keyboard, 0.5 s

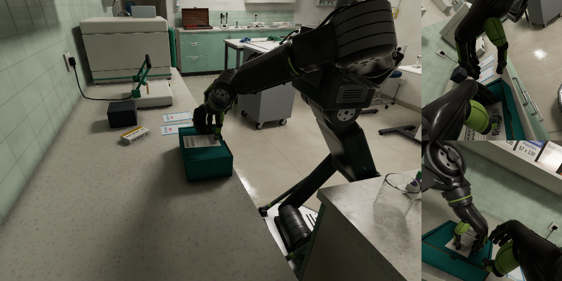R 24 313 762, -34 88 -33, -90 -41 -17, 39, tips 15 20 124, 21 74 126, 4 74 125, -13 75 122, -27 77 110. L 4 376 699, -3 100 3, 46 4 -89, 31, tips 17 -23 124, 21 -69 126, 4 -69 125, -12 -70 121, -27 -72 109. Base. Camera 464, 0 50 87, 100 0 0

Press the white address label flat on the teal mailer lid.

L> d7 r34 s28 z4 thumb -3 1 -1 index 0 -4 0 middle 0 -3 0 ring 0 -3 0 little 0 -3 0
